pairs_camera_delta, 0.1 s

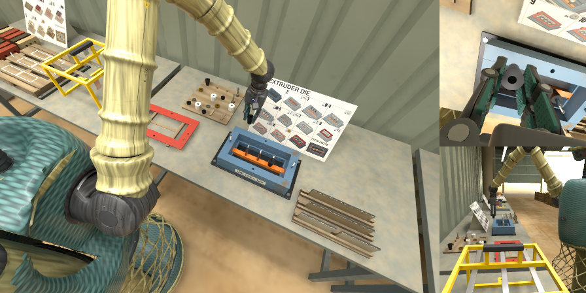R 143 -141 923, -5 57 82, 90 39 -21, 27. Base. Camera 863, 5 -57 -82

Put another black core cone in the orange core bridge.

position x=+19 y=+42 z=-30 rotation rx=-0.4 ry=+0.1 rz=+0.0 grip=-27 | base forward=+0 left=+0 turn_left=+0.0
